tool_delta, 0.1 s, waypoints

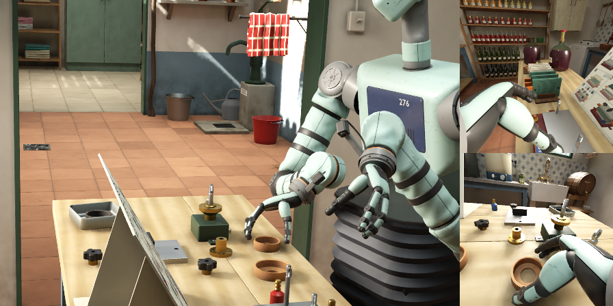R 109 546 1579, -17 80 -58, -96 0 28, 72, tips 12 -3 105, 18 82 105, 4 82 106. L 211 380 1203, -64 70 -31, -44 0 90, 81, tips 13 10 103, 18 -89 104, 3 -90 105. Base. Camera 571, 1 23 97, 100 -5 0

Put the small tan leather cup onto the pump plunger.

R500500506500501501499t500500500i500500500m500500500 L500500500500500500500t500500500i500500500m500500500 B500500500
